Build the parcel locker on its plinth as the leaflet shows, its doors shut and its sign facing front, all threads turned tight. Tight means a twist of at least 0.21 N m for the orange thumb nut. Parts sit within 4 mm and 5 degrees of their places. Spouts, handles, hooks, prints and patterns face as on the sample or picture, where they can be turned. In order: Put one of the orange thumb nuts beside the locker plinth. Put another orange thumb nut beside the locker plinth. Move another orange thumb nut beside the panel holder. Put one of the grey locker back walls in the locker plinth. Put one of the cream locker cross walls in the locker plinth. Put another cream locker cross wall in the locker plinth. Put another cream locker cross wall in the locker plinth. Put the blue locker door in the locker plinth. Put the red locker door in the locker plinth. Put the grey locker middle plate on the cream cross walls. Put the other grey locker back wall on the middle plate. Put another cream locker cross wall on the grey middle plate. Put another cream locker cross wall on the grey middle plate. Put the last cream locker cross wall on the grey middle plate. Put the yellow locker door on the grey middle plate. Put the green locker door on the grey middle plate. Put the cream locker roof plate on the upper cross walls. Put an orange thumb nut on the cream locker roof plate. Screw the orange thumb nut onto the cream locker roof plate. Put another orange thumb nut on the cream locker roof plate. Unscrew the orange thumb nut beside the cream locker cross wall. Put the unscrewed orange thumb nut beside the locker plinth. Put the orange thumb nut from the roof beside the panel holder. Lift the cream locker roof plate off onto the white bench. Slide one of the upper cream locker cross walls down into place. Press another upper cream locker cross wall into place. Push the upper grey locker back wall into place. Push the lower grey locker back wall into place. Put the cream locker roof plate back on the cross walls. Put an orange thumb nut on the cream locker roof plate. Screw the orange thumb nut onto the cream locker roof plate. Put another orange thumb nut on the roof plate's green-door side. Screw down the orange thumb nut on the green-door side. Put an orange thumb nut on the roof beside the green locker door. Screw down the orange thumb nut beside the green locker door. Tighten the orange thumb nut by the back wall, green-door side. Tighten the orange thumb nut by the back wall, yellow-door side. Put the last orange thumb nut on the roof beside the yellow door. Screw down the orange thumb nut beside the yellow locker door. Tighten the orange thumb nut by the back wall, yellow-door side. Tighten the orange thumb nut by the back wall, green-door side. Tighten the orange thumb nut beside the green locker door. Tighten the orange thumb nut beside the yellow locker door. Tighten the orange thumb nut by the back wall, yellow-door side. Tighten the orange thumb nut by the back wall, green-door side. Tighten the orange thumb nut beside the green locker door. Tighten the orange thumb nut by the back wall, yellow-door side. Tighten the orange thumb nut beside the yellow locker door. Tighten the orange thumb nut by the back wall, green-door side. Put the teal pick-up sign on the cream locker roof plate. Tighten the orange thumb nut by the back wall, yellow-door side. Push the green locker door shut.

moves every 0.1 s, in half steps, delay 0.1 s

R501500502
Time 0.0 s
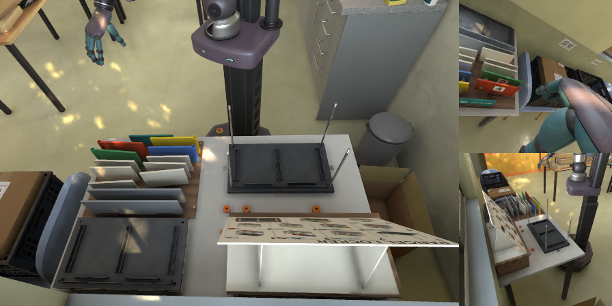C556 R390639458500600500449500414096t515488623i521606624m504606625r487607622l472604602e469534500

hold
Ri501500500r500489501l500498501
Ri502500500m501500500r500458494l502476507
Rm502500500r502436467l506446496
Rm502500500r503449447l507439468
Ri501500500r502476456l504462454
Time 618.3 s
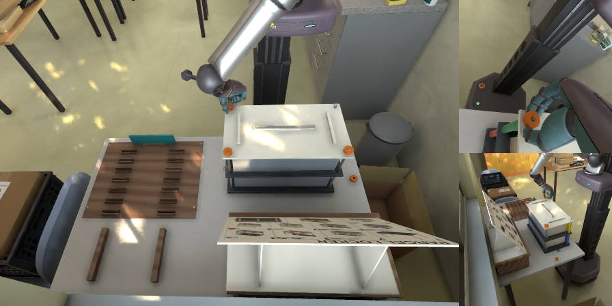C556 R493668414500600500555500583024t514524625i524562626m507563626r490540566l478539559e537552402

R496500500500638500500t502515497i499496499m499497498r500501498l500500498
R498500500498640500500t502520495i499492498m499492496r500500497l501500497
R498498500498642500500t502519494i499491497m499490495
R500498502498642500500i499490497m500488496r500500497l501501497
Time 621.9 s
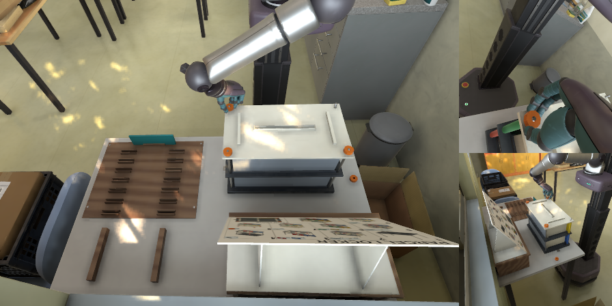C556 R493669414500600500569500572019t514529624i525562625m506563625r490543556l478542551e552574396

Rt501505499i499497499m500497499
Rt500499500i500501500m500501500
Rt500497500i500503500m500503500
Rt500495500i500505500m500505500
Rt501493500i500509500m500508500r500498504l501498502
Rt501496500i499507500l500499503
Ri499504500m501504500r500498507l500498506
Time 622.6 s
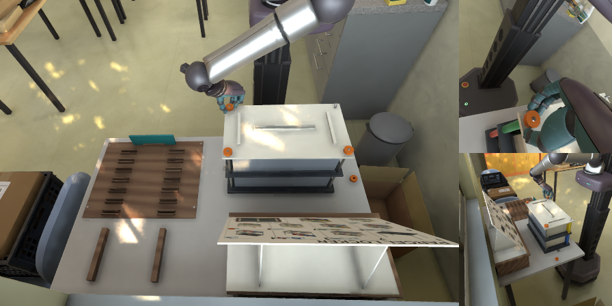C556 R493668414500600500569500573030t514523624i525568625m506568625r490543556l478541552e552574396

R500498502500496500500m501501500r500500504
R500486502500480500500r500500502l500500503
R500470500500458500500r500500502l501500502e542492509
R498458494500432500500r500500502e572484517
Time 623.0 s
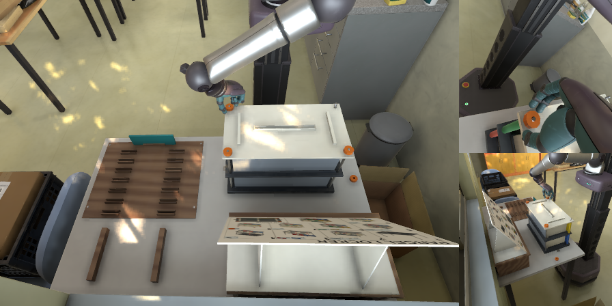C556 R493668414500600500567500575036t514521624i524572625m506572625r490541562l478539557e553573396

R498456486500412500500e586484524
R500464478500398500500r500500502l500500501e591482530
R498474474500394500500e593486534
R498484474500392500500r500499501
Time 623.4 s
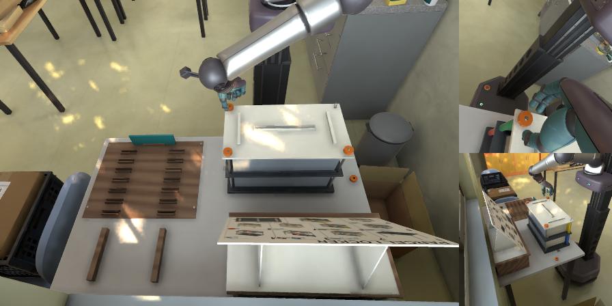C556 R493661411500600500519500598036t514521624i524572625m507572625r490541565l479539559e569570401

R499490472500392502500r500499501
R499492470500392502500
R499494468500392502500
R499496466500392500500
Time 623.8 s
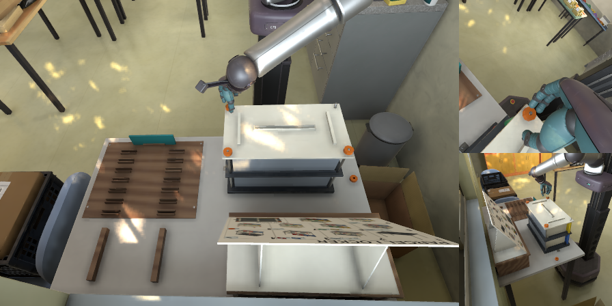C556 R493659406500600500458500591036t514521624i524572625m507572625r490540566l478539559e583566408

R497496466500392500500
R497498464500392500500
R497498464500392502500
R499498464500392502500
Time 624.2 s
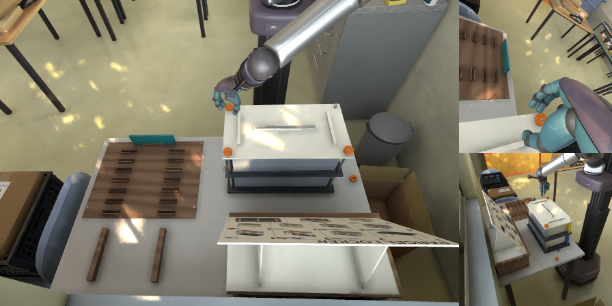C556 R492659400501600500412500548036t514521624i524572625m507572625r490540566l478539559e587557415

R497498466500392500500
R497498466500392500500
R495498466498392500500
R495498464498392500500
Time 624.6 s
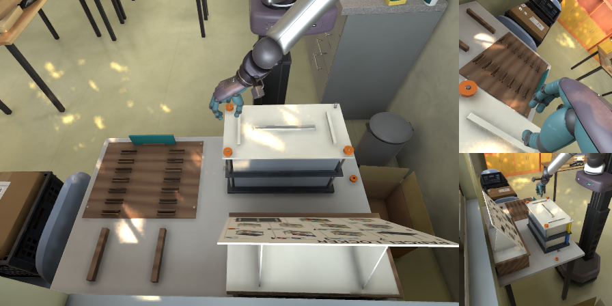C556 R492659394500600502401500486036t514521624i524572625m507572625r490540566l478539559e572539417

R497496462496392498500
R499494462496392498500
R499494462496392498500
R499494464496394498500e321472547
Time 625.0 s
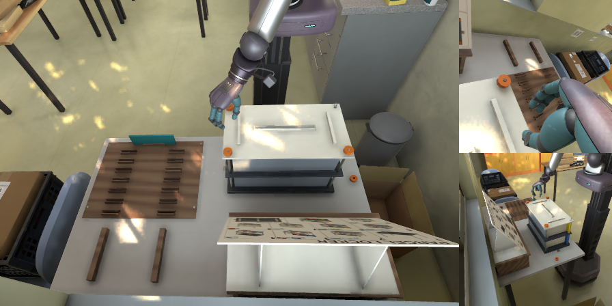C556 R492659388500600502428501431036t514521624i524572625m507572625r490540566l478539559e538525421

R497496464498396498500e335486551
R497498470498404498500e351498553
R496498474498412498500
R494498478498418498500
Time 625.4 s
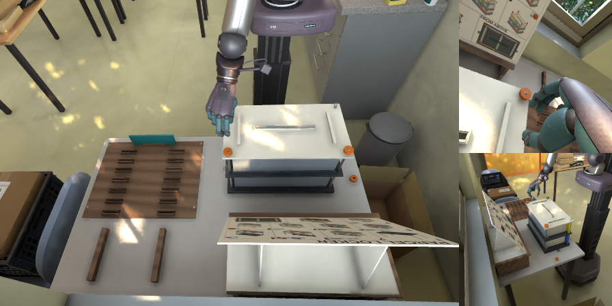C556 R492658381499600501479500402036t514521624i524572625m507572625r490540566l478539559e513524429

R492498478498422498500e411520532
R492500478500424500500e458526495
R494502476500420500500e489532468
R498504474502410500500
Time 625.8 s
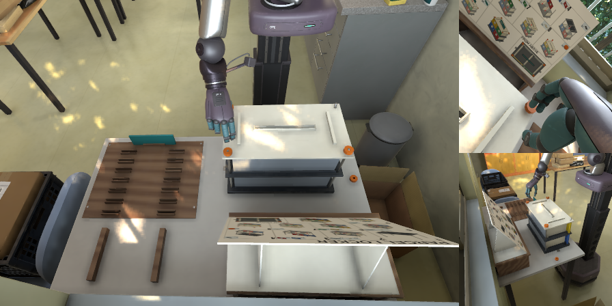C556 R491658377500600499525499403036t514521624i524572625m507572625r490540566l478539559e503527431

R498504476502402500500
R496506478502396500500
R498506478502392500500
R498508478502392500500
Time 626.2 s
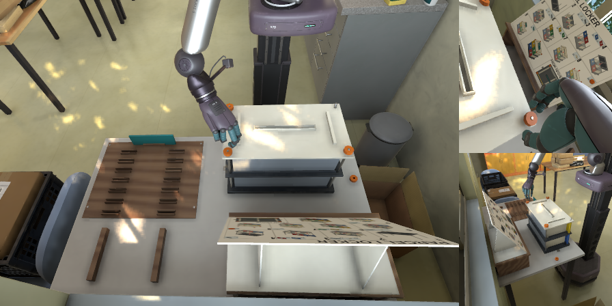C556 R491659372500600499573500432036t514521624i524572625m507572625r490540566l478539559e503536422

R500514478502396500500
R498528480500406500500e491580450
R500542482500420500500e491582456
R500548490500436500500
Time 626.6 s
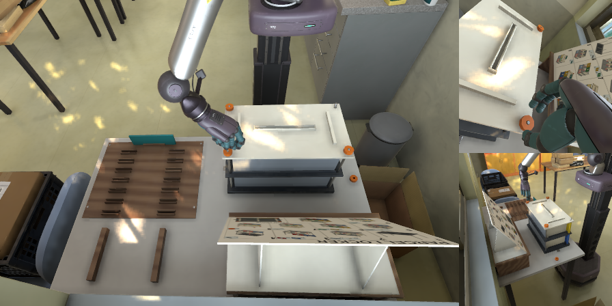C556 R491662368500600500599500485036t514521624i524572625m507572625r490540566l478539559e502548414

R500542496500454500500
R500526500500472500500
hold
hold
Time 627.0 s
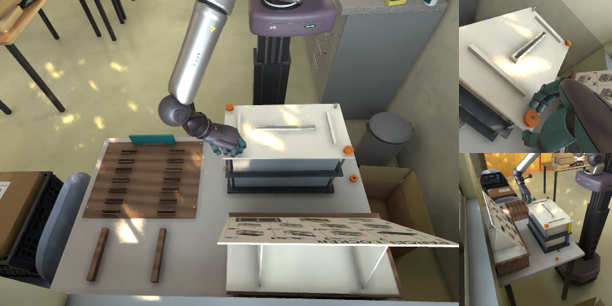C556 R491668366500600500599500510036t514521624i524572625m507572625r490540566l478539559e502556410

hold
R504500502500504500500t501504500i500496500m500496500
R504500502500506500500t501505500i500495500m500495500
R504498502500510500500i500495500m500495500
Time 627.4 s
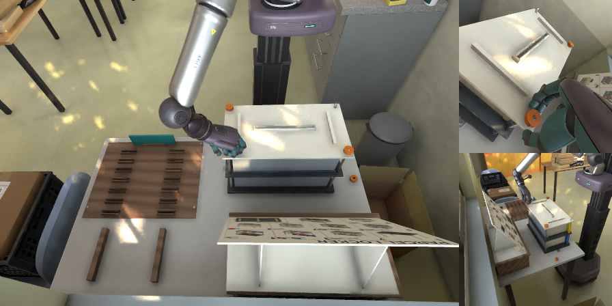C556 R491669366500600500599500511031t515524624i524570625m507569625r490540566l478539559e502556410

R502498502500518500500t500504500i500495500m500495500
R500500502500542500500t500504500i500495500m500495500
R502500502500568500500t500499500i500495500m500495500
R502500504500592500500i500495500m500495500e487450534
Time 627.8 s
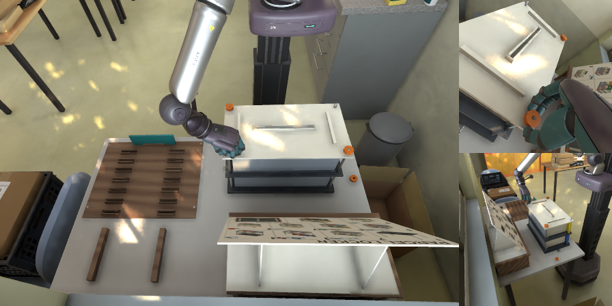C556 R491669366500600500600500491023t514526625i524564626m507564625r490540566l478539559e501553412

R500500502500604500500t501506499i499499499m500498499
R498500502500612502500t502515497i499497499m499496498r500500498l501500498
R498500500498614502500t502521494i499495497m499493496r500500497
R500498500498614502500t502520494i499493498m499491497l501500497e493446544
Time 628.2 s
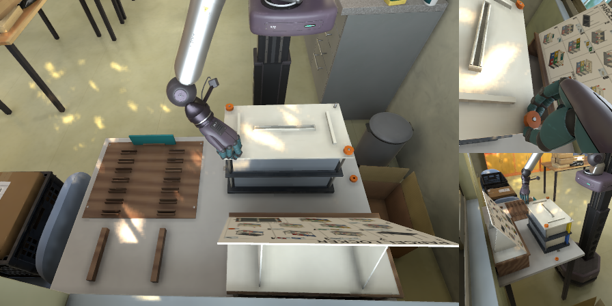C556 R491669366500600500575500434021t514527624i524563625m506563625r490540565l479539558e500544418

R500498500498612500500t503520494i498492498r500500497
R502498502500600500500t507519495i498491498r500500497l500500498e479464544
R504498504500588498500t508519494i498490497r500500497l500500498
R506500504502576500500r500500497l500500498e534480495
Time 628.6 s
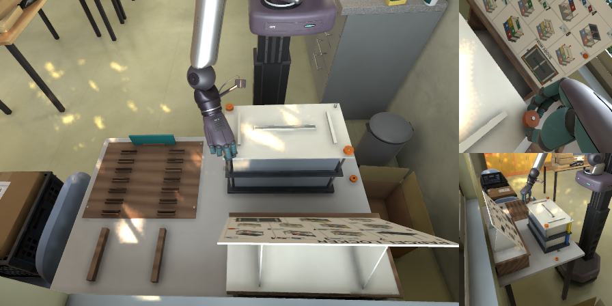C556 R491669366500600500524500403018t512529624i524563625m506560624r490540561l479540555e497537425

R508500504502576500500e599484454
R506500504500582500500t507519495r500501497l500501498e651490427
R506500502500590502500
R506498502500600502500
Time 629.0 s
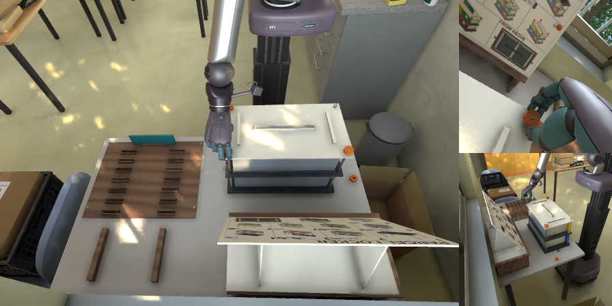C556 R491669367501600501477501403018t512530624i524564625m506561625r490540558l479540553e516535416

R506500500500606504500t508518495i498488497r500501498l500501498
R504500500500612504500
R504500500500614504500
R504500498500614502500i498487496r499502499
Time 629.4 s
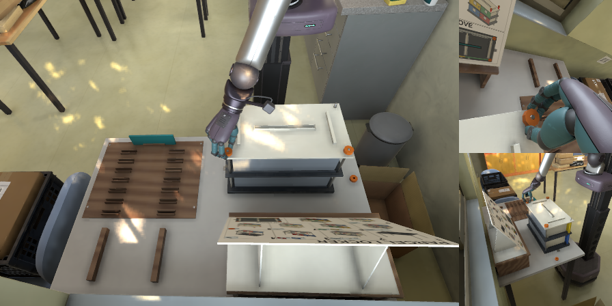C556 R491669367501600501424501436019t513530624i525566626m506561625r490541556l478541551e548541408

R504500496500604502500e688614488
R498498504500474500500
Rt510517495
R494498506
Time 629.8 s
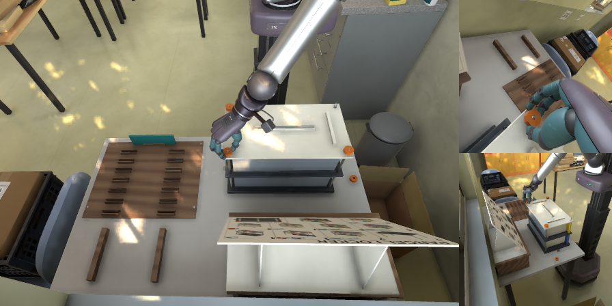C556 R491669367501600501412502452019t515530624i528566626m505561625r490543556l478541551e557545407

Ri494485495
Rt502517494m501496498
R502500498500500502500
R504498496500508502500
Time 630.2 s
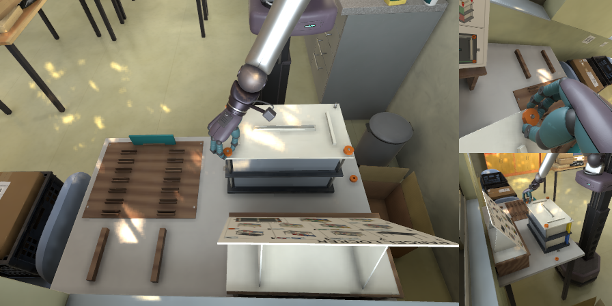C556 R491669367501600501420501440019t518530624i526567626m506560624r490543556l478541551e550541408

R504500494500522502500
R504500494500542502500
R502500496500558502500
R502498498500566502500
